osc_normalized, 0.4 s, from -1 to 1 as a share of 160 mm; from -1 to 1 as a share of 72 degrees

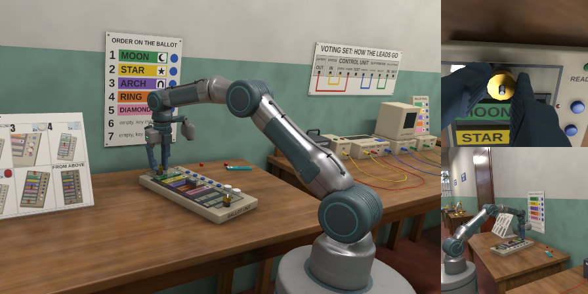R 679 285 64, 2 -9 -100, 19 -98 9, 25. Base. Camera -601 685 551, 86 -42 -28, -41 -91 10

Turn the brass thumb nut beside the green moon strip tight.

[-0.041, 0.006, -0.006, -0.001, 0.000, -0.431, 1.00, 0.000, 0.000, 0.000]
